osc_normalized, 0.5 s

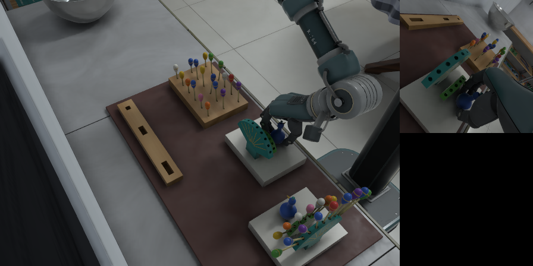R 489 -37 926, 2 -3 -100, 31 -95 4, 28, tips 15 24 124, 24 67 126, 6 68 125, -10 43 56, -22 42 51. Base. Camera 905 301 1585, -32 -52 -79, -85 53 0

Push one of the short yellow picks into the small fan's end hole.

[0.000, 0.002, 0.082, 0.000, 0.000, 0.000, 0.30, -0.001, -0.013, 0.000, 0.001, 0.025, -0.001, 0.000, 0.020, 0.000, 0.001, -0.008, 0.013, -0.002, -0.006, 0.007, 0.000, 0.000, 0.000]
